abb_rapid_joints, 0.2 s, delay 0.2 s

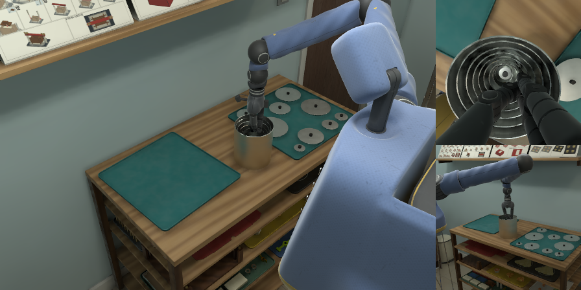R joints 118 60 -131 118 -69 5 -146, 641 -422 988, 0 1 -100, 34 -94 0, 0, tips 0 18 175, 15 26 191, -15 25 191. Torso joints 766. Base. Camera -160 812 2081, 49 -61 -63, -78 -62 -1
MoveAbsJ [118.2,59.6,-131.0,117.5,-69.1,4.7,-145.8], vmax, fine, tool0;
g_MoveTo 0.0;
Set_thumb [0.0,18.0,175.2];
Set_index [15.2,25.7,191.4];
Set_middle [-15.2,25.2,191.5];
Set_torso [766.0];
Set_base [0.0,0.0,0.0];

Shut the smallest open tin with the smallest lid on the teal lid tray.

MoveAbsJ [118.2,59.7,-131.0,117.4,-69.1,4.6,-146.0], vmax, fine, tool0;
Set_thumb [0.0,39.7,154.1];
Set_index [15.2,20.8,190.5];
Set_middle [-15.2,16.4,190.5];
